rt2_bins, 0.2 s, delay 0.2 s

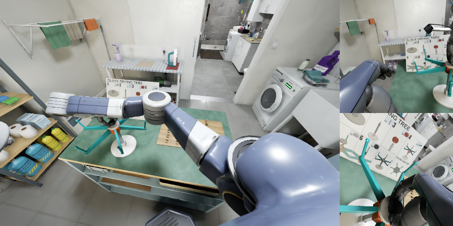R 598 27 1094, 0 -4 -100, 58 -82 3, 23, tips 11 26 124, 24 62 124, 7 67 125, -10 43 56, -22 42 51. L 515 352 1168, 15 -58 -80, -92 21 -32, 96, tips 15 12 123, 21 -106 124, 4 -106 125, -13 -107 122, -28 -104 102. Base. Camera 106 -39 1530, 63 -36 -69, -50 -87 0

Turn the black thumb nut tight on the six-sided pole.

0 128 128 128 128 128 128 148 129 120 128 128 136 129 128 134 128 128 127 130 128 127 129 128 128 128 128 128 128 0 128 128 128 128 128 128 128 128 128 128 128 128 128 128 128 128 128 128
